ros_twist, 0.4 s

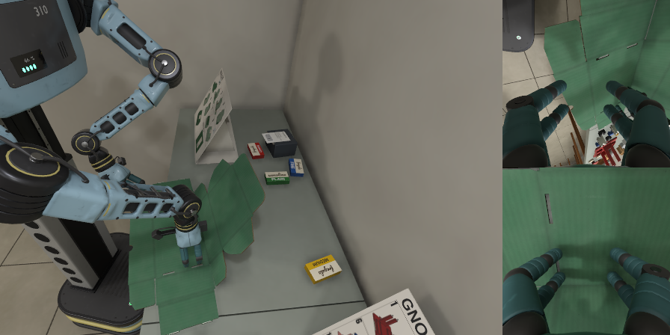R 469 -124 822, 0 0 -100, -47 88 0, 59, tips 19 -38 131, 19 38 131, -19 37 131, -19 -38 131. L 252 -33 886, 48 -13 -87, 86 28 43, 49, tips 19 33 131, 19 -33 131, -19 -33 131, -19 33 131. Base. Camera 662 -506 1524, -7 75 -66, 98 17 8

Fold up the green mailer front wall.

right_twist: {linear: {x: -0.001, y: 0.001, z: -0.021}, angular: {x: 0.00, y: 0.00, z: 0.00}}
right_gripper: {position: 0.060}
right_thumb: {thumb_x: 0.000, thumb_y: 0.000, thumb_z: 0.000}
right_index: {index_x: 0.000, index_y: 0.000, index_z: 0.000}
right_middle: {middle_x: 0.000, middle_y: 0.000, middle_z: 0.000}
right_ring: {ring_x: 0.000, ring_y: 0.000, ring_z: 0.000}
left_twist: {linear: {x: -0.012, y: -0.052, z: -0.076}, angular: {x: 0.03, y: -0.12, z: -0.08}}
left_gripper: {position: 0.052}
left_thumb: {thumb_x: 0.000, thumb_y: 0.000, thumb_z: 0.000}
left_index: {index_x: 0.000, index_y: 0.000, index_z: 0.000}
left_middle: {middle_x: 0.000, middle_y: 0.000, middle_z: 0.000}
left_ring: {ring_x: 0.000, ring_y: 0.000, ring_z: 0.000}
cmd_vel: {linear: {x: 0.000, y: 0.000}, angular: {z: 0.000}}
